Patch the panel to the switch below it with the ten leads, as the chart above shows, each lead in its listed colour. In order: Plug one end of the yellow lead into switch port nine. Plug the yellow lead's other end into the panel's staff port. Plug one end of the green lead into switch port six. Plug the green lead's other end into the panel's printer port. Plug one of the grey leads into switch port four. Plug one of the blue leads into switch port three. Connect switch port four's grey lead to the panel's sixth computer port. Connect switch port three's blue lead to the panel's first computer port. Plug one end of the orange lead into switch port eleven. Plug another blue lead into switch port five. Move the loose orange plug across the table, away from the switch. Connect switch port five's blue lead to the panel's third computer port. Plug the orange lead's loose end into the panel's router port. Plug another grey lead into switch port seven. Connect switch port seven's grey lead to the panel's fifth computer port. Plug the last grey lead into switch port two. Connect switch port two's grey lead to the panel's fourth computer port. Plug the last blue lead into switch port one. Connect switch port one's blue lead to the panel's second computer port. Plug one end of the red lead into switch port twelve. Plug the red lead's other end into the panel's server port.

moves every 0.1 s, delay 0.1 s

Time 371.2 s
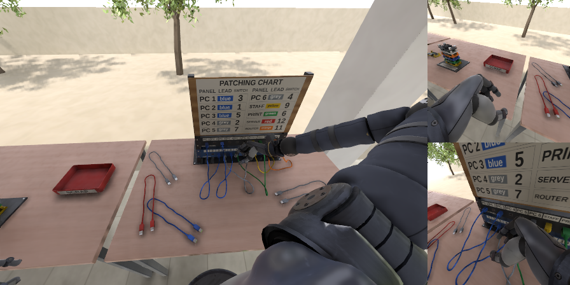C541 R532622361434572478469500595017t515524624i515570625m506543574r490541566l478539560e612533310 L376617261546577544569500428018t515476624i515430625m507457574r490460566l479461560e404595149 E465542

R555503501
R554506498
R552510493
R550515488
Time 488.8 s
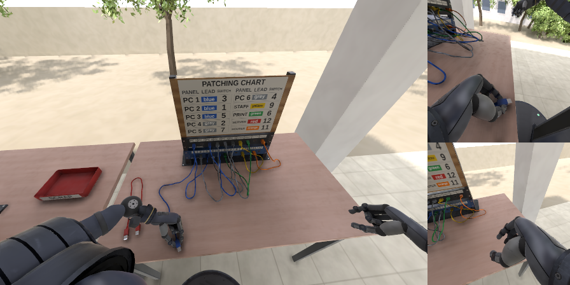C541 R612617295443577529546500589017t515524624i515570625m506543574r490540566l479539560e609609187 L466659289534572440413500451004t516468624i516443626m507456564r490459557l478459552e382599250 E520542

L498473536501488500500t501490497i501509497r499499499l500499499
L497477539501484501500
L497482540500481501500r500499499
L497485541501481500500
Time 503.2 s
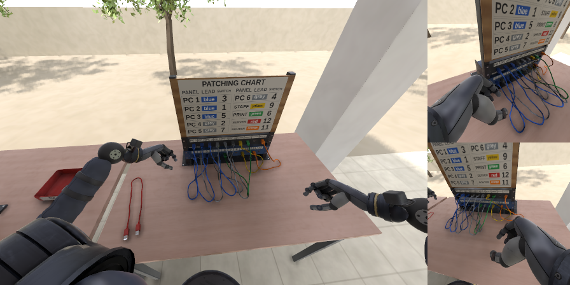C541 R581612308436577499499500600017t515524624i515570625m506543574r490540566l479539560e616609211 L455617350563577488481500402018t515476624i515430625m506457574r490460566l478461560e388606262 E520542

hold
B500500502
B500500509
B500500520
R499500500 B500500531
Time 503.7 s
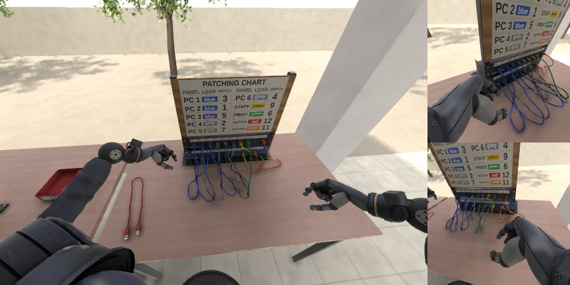C541 R581612308436577499499500600017t515524624i515570625m506543574r490540566l479539560e616609211 L455617350563577488481500402018t515476624i515430625m506457574r490460566l478461560e388606262 E520542

B500500540
L498500500 B500500548
R499500500 B500500556
B500500563
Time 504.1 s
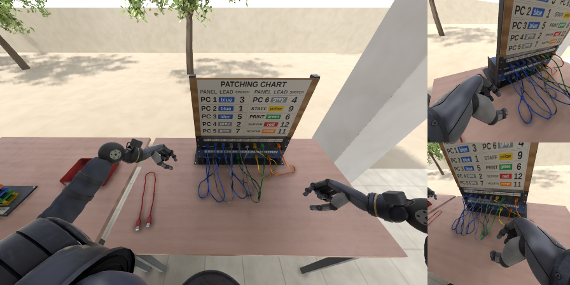C541 R581612308436577499499500600017t515524624i515570625m506543574r490540566l479539560e616609211 L455617350563577488481500402018t515476624i515430625m506457574r490460566l478461560e388606262 E520542

B500500569
R499499501 L499500499 B500500574
B500500577
B500500579
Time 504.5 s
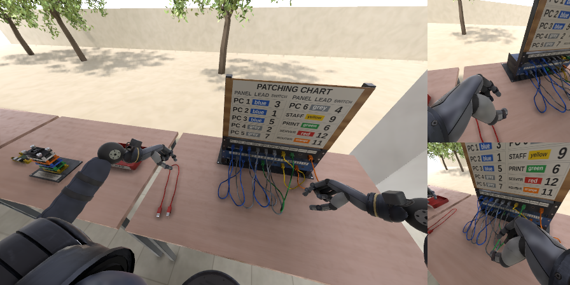C541 R580612308436577499499500600017t515524624i515570625m506543574r490540566l479539560e616609211 L455617349563577488481500402018t515476624i515430625m506457574r490460566l478461560e388606262 E520542

B500500579
B500500579
B500500577
B500500573
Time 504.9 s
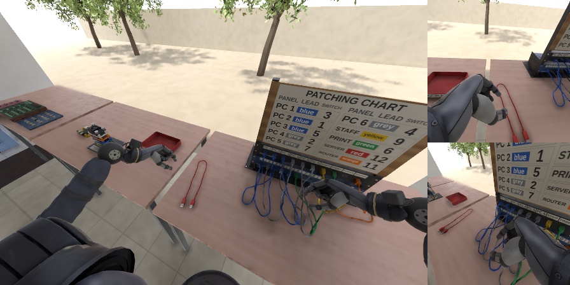C541 R580612308436577499499500600017t515524624i515570625m506543574r490540566l479539560e616609211 L455617349563577488481500402018t515476624i515430625m506457574r490460566l478461560e388606262 E520542

B500500568
B500500562
L501499500 B500500555
R501500499 B500500547
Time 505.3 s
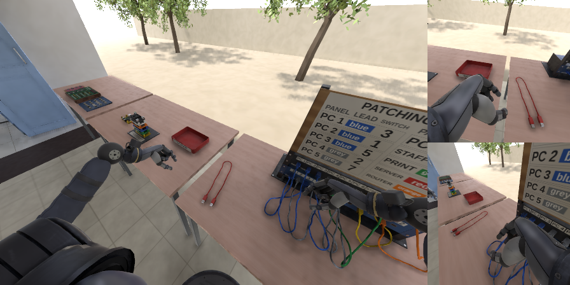C541 R580612308436577499499500600017t515524624i515570625m506543574r490540566l479539560e616609211 L455617349563577488481500402018t515476624i515430625m506457574r490460566l478461560e388606262 E520542

B500500538
L501500500 B500500528
B500500518
R501500499 B500500509
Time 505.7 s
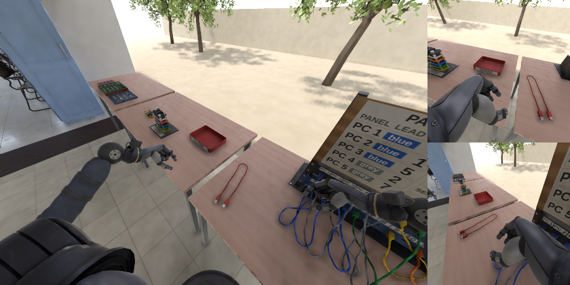C541 R581612308436577499499500600017t515524624i515570625m506543574r490540566l479539560e616609211 L455617349563577488481500402018t515476624i515430625m506457574r490460566l478461560e388606262 E520542

L501500500
hold
hold
hold
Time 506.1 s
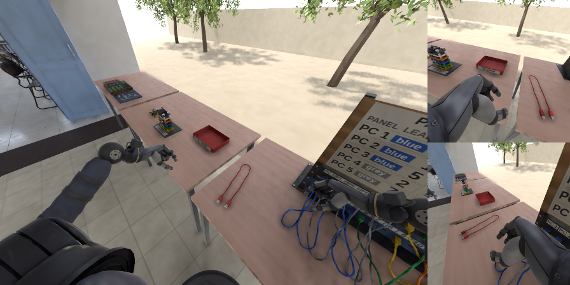C541 R581612308436577499499500600017t515524624i515570625m506543574r490540566l479539560e616609211 L455617349563577488481500402018t515476624i515430625m506457574r490460566l478461560e388606262 E520542

E495500
E475500
E443500
E410500
E387500
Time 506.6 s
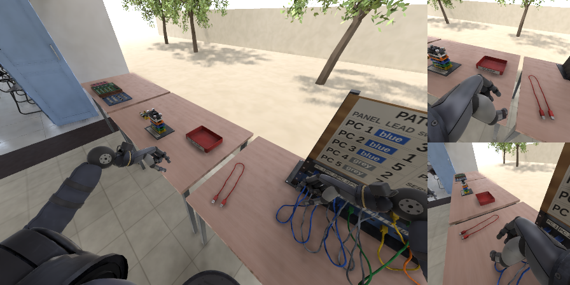C541 R573612315436577493490500599017t515524624i515570625m506543574r490540566l479539560e618609222 L444617345564577494490500401018t515476624i515430625m506457574r490460566l478461560e385606252 E515542

E381500
E393500
E422500
hold
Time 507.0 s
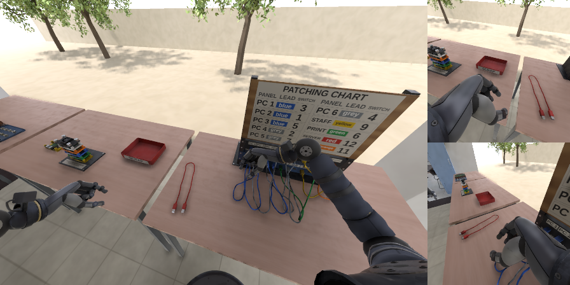C541 R525612338447577464444500583017t515524624i515570625m506543574r490540566l479539560e608609277 L397617305559577524538500407018t515476624i515430625m506457574r490460566l478461560e388606195 E487542

hold
hold
hold
hold
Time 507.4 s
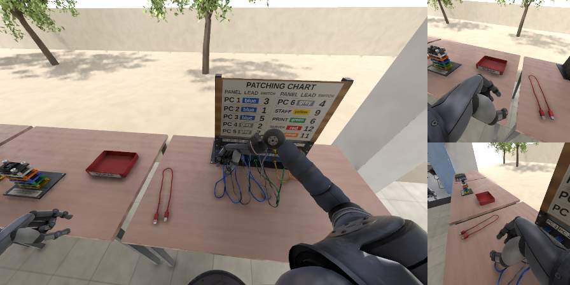C541 R508612341453577457433500574017t515524624i515570625m506543574r490540566l479539560e599609292 L387617288555577533551500414018t515476624i515430625m506457574r490460566l478461560e395606178 E478542

hold
hold
R486508496500496500500
R471516492500491500500
R461521491499486501500
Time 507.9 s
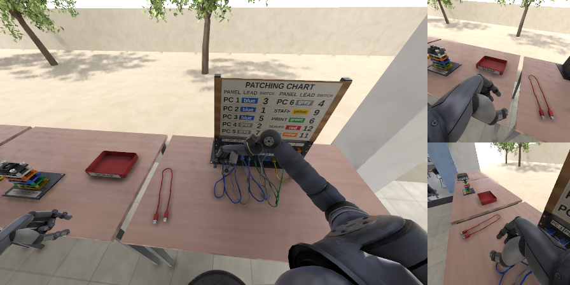C541 R504615339455577455429500571017t515524624i515570625m506543574r490540566l479539560e597610293 L387617288555577533551500414018t515476624i515430625m506457574r490460566l478461560e395606178 E478542

R457523491499483501500
R456524490499481501500
R457524489499481501500
R457523489499481501500
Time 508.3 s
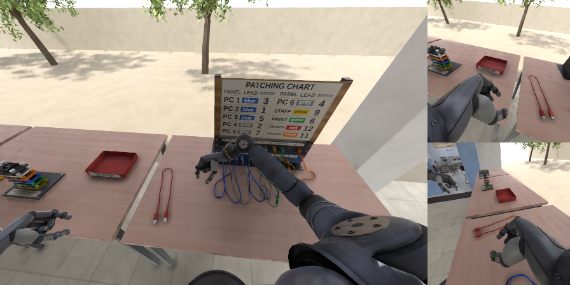C541 R486625334467575443413500550017t515524624i515570625m506543574r490540566l479539560e583615300 L387617288555577533551500414018t515476624i515430625m506457574r490460566l478461560e395606178 E478542

R457523489499481501500
R457524489499482500500
R457525488499482500500
R458526488499481501500
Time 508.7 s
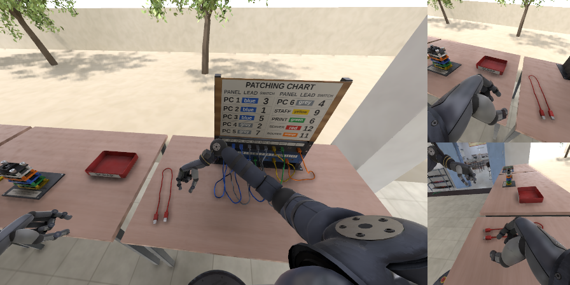C541 R468635329485574434403501523017t515524624i515570625m506543574r490540566l479539560e562616307 L387617288555577533551500414018t515476624i515430625m506457574r490460566l478461560e395606178 E478542

R461527487499482501500
R466530486499485500500
R472531486500489500500
R483526488500494500500
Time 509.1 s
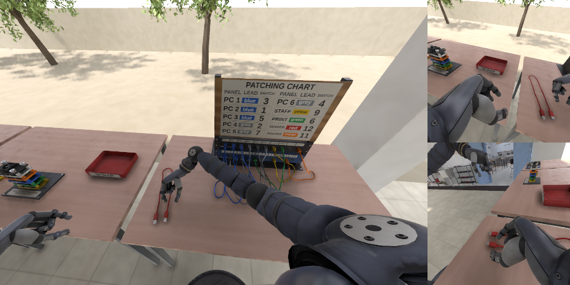C541 R453648322502572430400500497017t515524624i515570625m506543574r490540566l479539560e540613310 L387617288555577533551500414018t515476624i515430625m506457574r490460566l478461560e395606178 E478542

R493518492
R499510496
hold
hold
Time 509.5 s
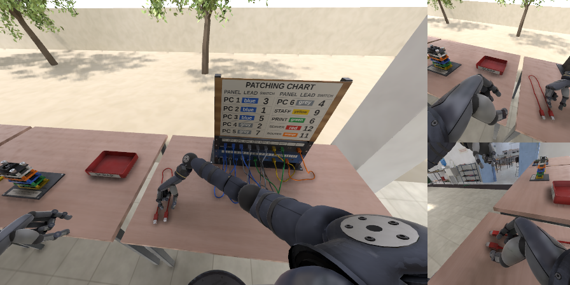C541 R449655319504572431400500494017t515524624i515570625m506543574r490540566l479539560e533613309 L387617288555577533551500414018t515476624i515430625m506457574r490460566l478461560e395606178 E478542

hold
hold
hold
R497508494
R493517489
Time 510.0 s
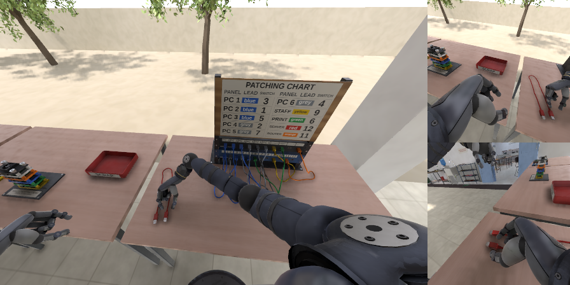C541 R449655319504572431400500494017t515524624i515570625m506543574r490540566l479539560e533613309 L387617288555577533551500414018t515476624i515430625m506457574r490460566l478461560e395606178 E478542

R495519490
R498515495
R500509499
R501503500
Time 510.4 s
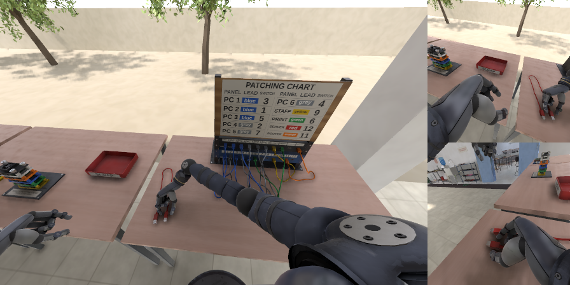C541 R448662316504572430400500494017t515524624i515570625m506543574r490540566l479539560e531615306 L387617288555577533551500414018t515476624i515430625m506457574r490460566l478461560e395606178 E478542

hold
hold
Rt499504500i500496500
Rt499505500i500495500
hold
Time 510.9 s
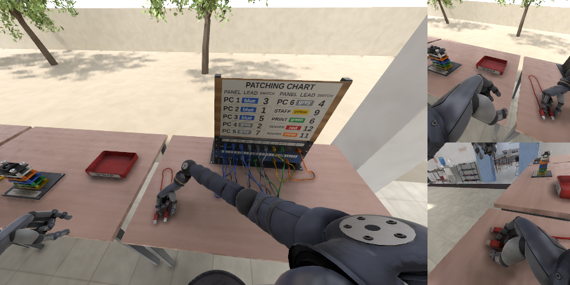C541 R448662316504572431400500494016t516525624i515570625m506543574r490540566l479539560e531615306 L387617288555577533551500414018t515476624i515430625m506457574r490460566l478461560e395606178 E478542

Rt499505500i500495500
Rt499505500i500495500
Ri500495500
Rt499505500i501494500
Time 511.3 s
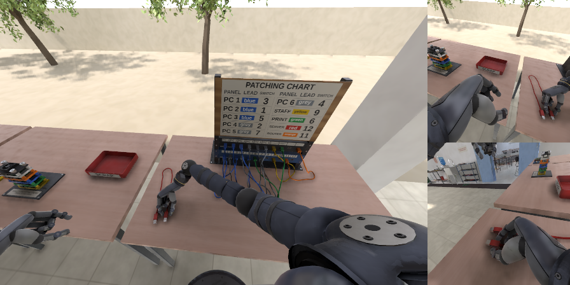C541 R448662316504572431400500494008t516531625i515564626m506543574r490540566l479539560e531615306 L387617288555577533551500414018t515476624i515430625m506457574r490460566l478461560e395606178 E478542

R500501500t499505500i501494500
Rt499502499i500498499
Rt499508497i501492497m500500499r500500499l500500499
Rt500516494i502485494m501500497r500500497l500500497
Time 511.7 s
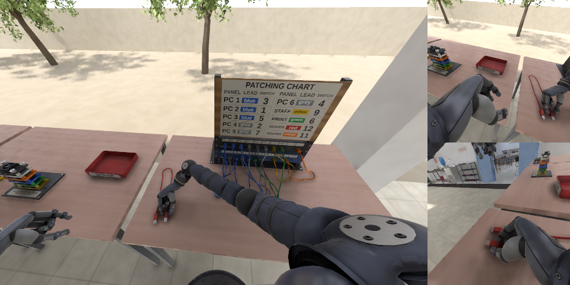C541 R448662316504572431400500494004t517533625i516561626m506544574r490540566l479539560e530615306 L387617288555577533551500414018t515476624i515430625m506457574r490460566l478461560e395606178 E478542

Rt500521493i503481493l501500497
Rm500500497r500500497
Rm500500497r500500497l501501498
Rm500500497l500500498
Rm500500497r500500497l500500498
Rm500500497r500500497l500500498
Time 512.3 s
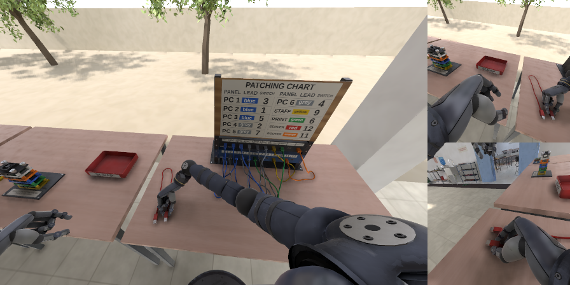C541 R448662316504572431400500494002t516534624i516560625m507544569r491540561l479540555e530615306 L387617288555577533551500414018t515476624i515430625m506457574r490460566l478461560e395606178 E478542

hold
Rm500500497r500501498l500501498
R501499501
R505489505m500500497r499501498l500501498
R510478511t501515494i503484494m500501498
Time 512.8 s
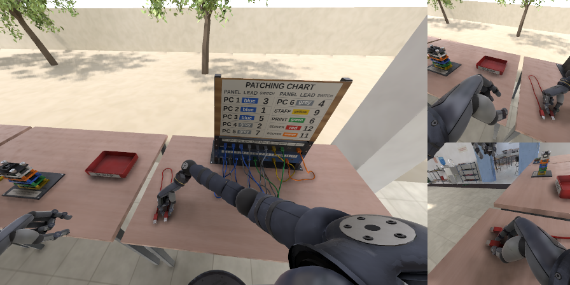C541 R448662316504572431400500494002t516535624i516560625m507544565r491540558l479541553e531615306 L387617288555577533551500414018t515476624i515430625m506457574r490460566l478461560e395606178 E478542

R518468518500504500500t501510497i502489497m500501498r499501499
R527464523500509500500t501508497i501491497l500501499
R535466526500513500500i501490497r500502499
R540470526500517500500t501511497i501488496
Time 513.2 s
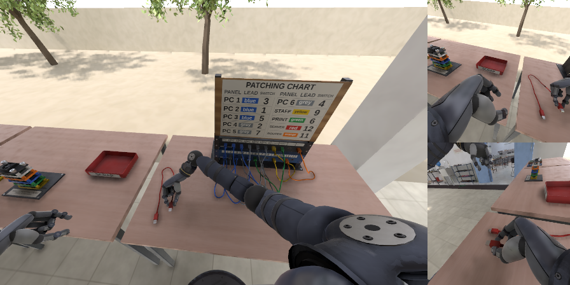C541 R455650323500572431400500501003t516534624i516560626m507545563r490541557l478541551e541615309 L387617288555577533551500414018t515476624i515430625m506457574r490460566l478461560e395606178 E478542

R543475525500519500500t501514496i502487495
R546480523500519500500t502516495i503485494
R549482519500519500500t502517494i503483494
R552484513500519500500t502519493i503481493
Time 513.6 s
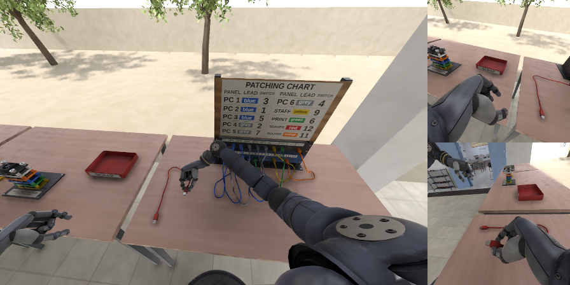C541 R473639335481573434404500528003t516534624i516560625m507545563r490543556l478542551e562616307 L387617288555577533551500414018t515476624i515430625m506457574r490460566l478461560e395606178 E478542

R553485503500519500500
R554487494500518500500
R553490486500518500500
R551494480500519500500
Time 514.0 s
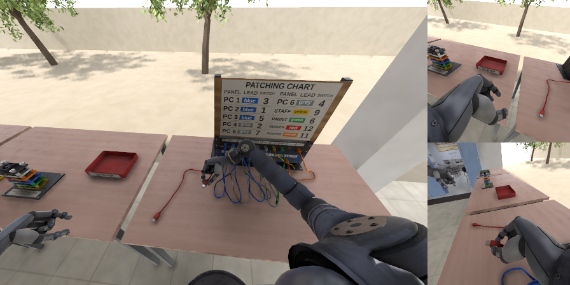C541 R495632337463573443416500554003t516534624i516560625m507545562r490543556l478542551e587615296 L387617288555577533551500414018t515476624i515430625m506457574r490460566l478461560e395606178 E478542

R547497478500519499500
R543500478500518499500
R539502479500518500500
R538505480500519500500e519490437
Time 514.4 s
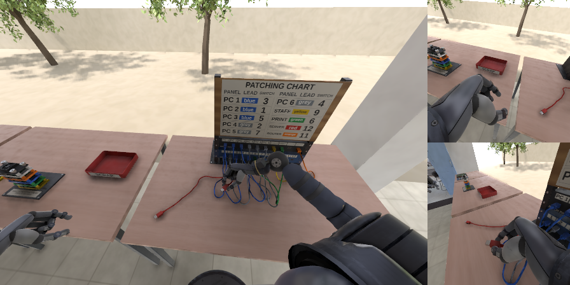C541 R516630330449574457435500576003t516534624i516560625m507545562r490543556l478542551e609609274 L387617288555577533551500414018t515476624i515430625m506457574r490460566l478461560e395606178 E478542

R538506481499519500500e509493434
R539507481499519499500
R539508481500519499500
R539508482500518500500
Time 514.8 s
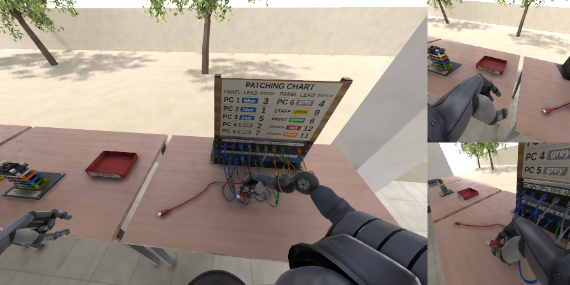C541 R532632322438574473460500592003t516535624i516560625m507545562r490543556l478542551e615604246 L387617288555577533551500414018t515476624i515430625m506457574r490460566l478461560e395606178 E478542

R539508483500518500500
R539508484499519499500e474494444
R540507485499519499500e461504448
R539507486500519499500e454508455
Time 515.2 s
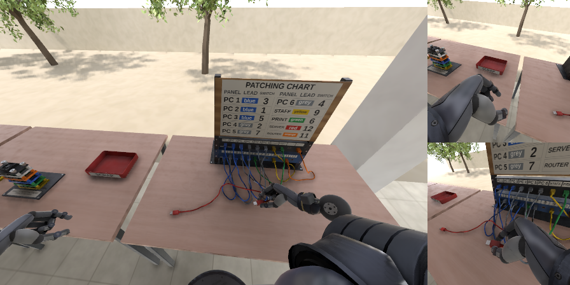C541 R550635316434574492487500599003t516535624i516560625m507545562r490543556l478542551e608600219 L387617288555577533551500414018t515476624i515430625m506457574r490460566l478461560e395606178 E478542

R539506488500519499500e461502464
R539505489500519500500
R539505491500519500500t502512496i502487495
R538504492499519499500t502508498i501492497
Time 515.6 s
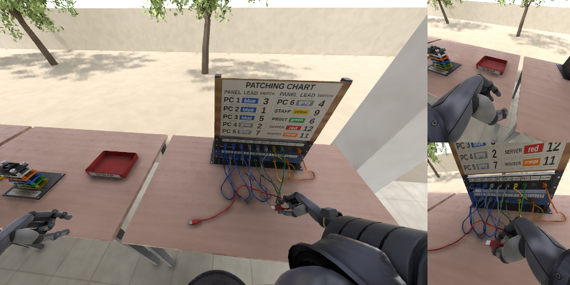C541 R567637311435575511517500599003t516535624i516560625m507545562r490543556l478542551e592601202 L387617288555577533551500414018t515476624i515430625m506457574r490460566l478461560e395606178 E478542

R536503494499519499500
R533502496500519500500
R532501498500519500500
R531501499500519500500e486503495
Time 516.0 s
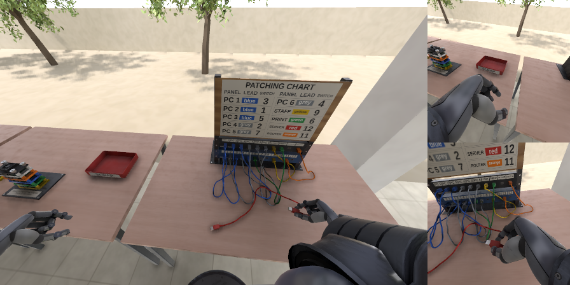C541 R583639309441575529544500590004t516534624i516560625m507545562r490543556l478542551e583599196 L387617288555577533551500414018t515476624i515430625m506457574r490460566l478461560e395606178 E478542

R532501500500519499500e491502497
R532500501500519499500e497500498
R531499503500519500500e500501501
R530499505499519500500e498508505
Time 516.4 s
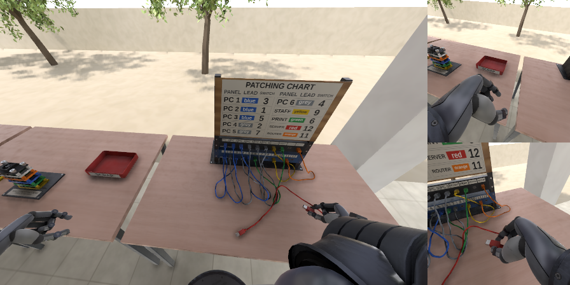C541 R598639310452575545568500573004t517534624i516560625m507545562r490543556l478542551e580599194 L387617288555577533551500414018t515476624i515430625m506457574r490460566l478461560e395606178 E478542

R529498509499520499500e494518512
R528498513500520499500t501509497i502490497e490526519
R522497519500519500500t501511496i502488496e489533527
R514497524500519500500t501513496i502487496e486539536
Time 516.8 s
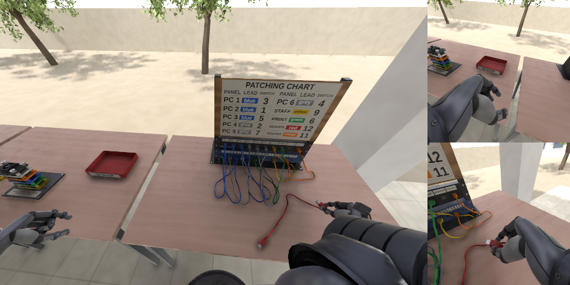C541 R611638314467576556586500551004t517534624i516560625m507545562r490543556l478542551e578606199 L387617288555577533551500414018t515476624i515430625m506457574r490460566l478461560e395606178 E478542

R502496528499519499500t501515495i502485495e484539541
R491497530499519499500t501517495i503483494e480536545
R483497530499520500500t501518494i503481493e480531545
R480498529499520500500t500513496i502487495e484524544
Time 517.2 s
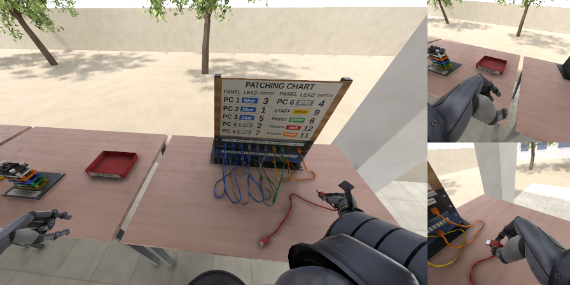C541 R613637326484576563597500524003t517534624i516560625m507545562r490543556l478542551e571622216 L387617288555577533551500414018t515476624i515430625m506457574r490460566l478461560e395606178 E478542

R480499528500519499500t501514495i503485495e490519543
R481500530500518499500t500512496i502486496e497515544
R482502538500512500500t500508498i501491498e514509545
R485505547i501491497e531502546
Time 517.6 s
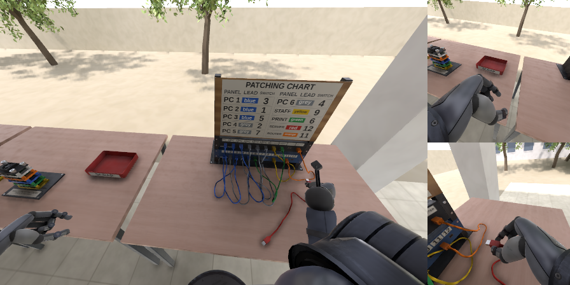C541 R605636339503576565600500495003t517534624i516560626m507545562r490543556l478542551e566631235 L387617288555577533551500414018t515476624i515430625m506457574r490460566l478461560e395606178 E478542

R496512551i502490496e531498545
R507516549t500511497i502488496e518498543
R514517541t500514495i502487495e509498535
R516516532t501516494i503486495e506497527
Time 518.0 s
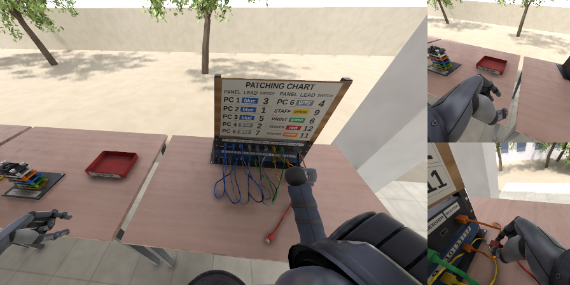C541 R603641360506576564600500491004t517533625i516559625m507545562r490543556l478542551e576631254 L387617288555577533551500414018t515476624i515430625m506457574r490460566l478461560e395606178 E478542

R511509522500500500500t500518494i503483494e504497519
R505503513t500520493i503481493
R501500507t500517494i502484494
R500500504t500510497i502489497
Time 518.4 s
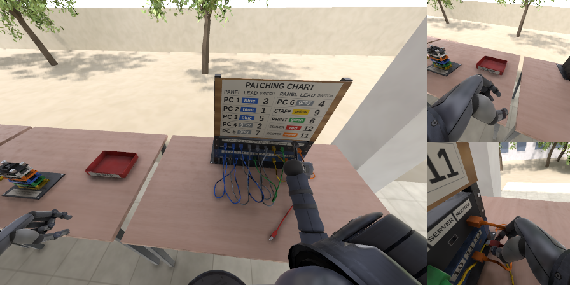C541 R607645371506577564600500491003t517534624i516560625m507545562r490543556l478542551e578630264 L387617288555577533551500414018t515476624i515430625m506457574r490460566l478461560e395606178 E478542

Rt499508497i501491497
hold
hold
hold
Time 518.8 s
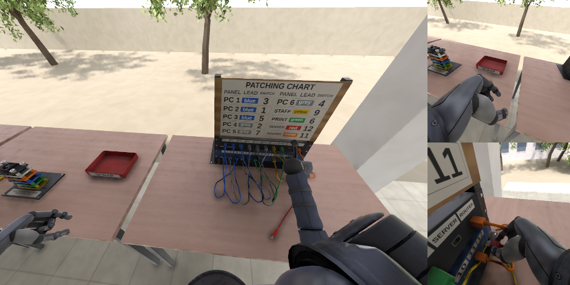C541 R607645372506577564600500491004t516533624i516560625m507545562r490543556l478542551e578630265 L387617288555577533551500414018t515476624i515430625m506457574r490460566l478461560e395606178 E478542

hold
R500501501
hold
hold
hold
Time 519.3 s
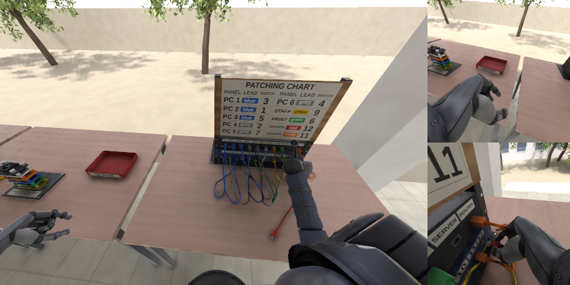C541 R607645372506577564600500491004t516533624i516560625m507545562r490543556l478542551e578630265 L387617288555577533551500414018t515476624i515430625m506457574r490460566l478461560e395606178 E478542

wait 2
R499498501502500500500
R498497502503500500500
R499498502
R500499503
R500500504
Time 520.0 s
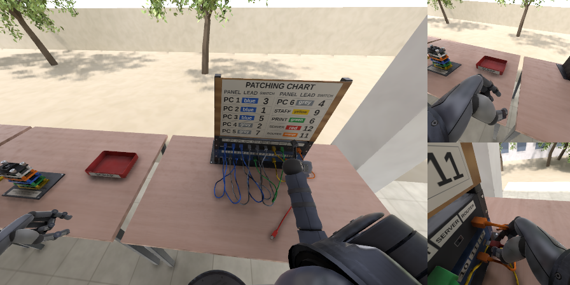C541 R607645373506575566600500491004t516533624i516560625m507545562r490543556l478542551e577630265 L387617288555577533551500414018t515476624i515430625m506457574r490460566l478461560e395606178 E478542

R500500504
R500500505
R500500506
R500501506
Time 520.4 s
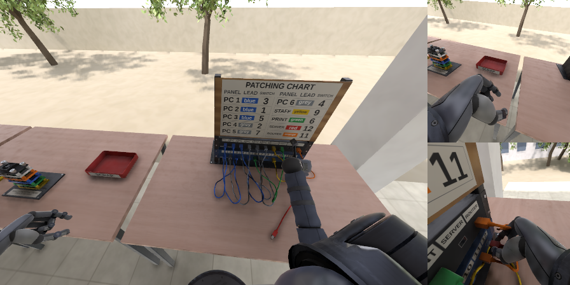C541 R607644374506575566600500491004t516533624i516560625m507545562r490543556l478542551e577630267 L387617288555577533551500414018t515476624i515430625m506457574r490460566l478461560e395606178 E478542

R500501507t501511497i502489497
R499501507501499500500t501513497i502487496
Rt502515496i503485495
Rt503517495i503483494 L500500500
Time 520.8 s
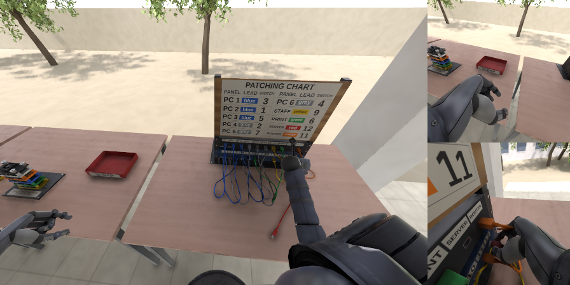C541 R607645377506575566600500491003t514534624i515560626m507545562r490543556l478542551e577630269 L387617288555577533551500414018t515476624i515430625m506457574r490460566l478461560e395606179 E478542

Rt503518494i503481493
Rt503519493i503480492
hold
hold
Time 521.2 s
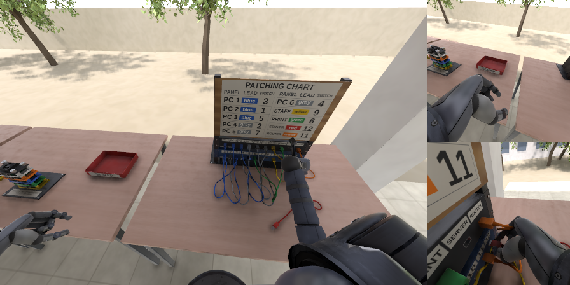C541 R607645377505574567600500491002t514535624i515560626m507545562r490543556l478542551e577630269 L387617288555577533551500414018t515476624i515430625m506457574r490460566l478461560e395606178 E478542

hold
hold
hold
R499500502t503517494i503481493m500500501
